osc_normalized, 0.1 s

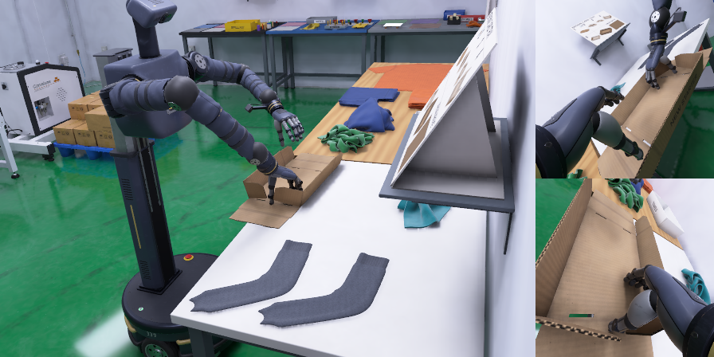R 548 -72 816, 1 0 -100, 47 88 1, 83, tips 15 -3 125, 21 96 126, 4 95 124, -13 97 121, -27 95 107. L 479 185 914, 34 -30 -89, -66 60 -45, 96, tips 15 12 123, 21 -106 124, 4 -106 125, -12 -107 121, -28 -105 102. Base. Camera 1114 -1431 1575, -37 82 -42, 92 38 -8

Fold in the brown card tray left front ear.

[0.000, 0.000, 0.000, 0.000, 0.000, 0.000, -0.77, 0.000, 0.000, 0.000, 0.000, 0.000, 0.000, 0.000, 0.000, 0.000, 0.000, 0.000, 0.000, 0.000, 0.000, 0.000, -0.012, -0.003, -0.075, 0.000, 0.000, 0.000, -1.00, 0.000, 0.000, 0.000, 0.000, 0.000, 0.000, 0.000, 0.000, 0.000, 0.000, 0.000, 0.000, 0.000, 0.000, 0.000, 0.000, 0.000, 0.000]
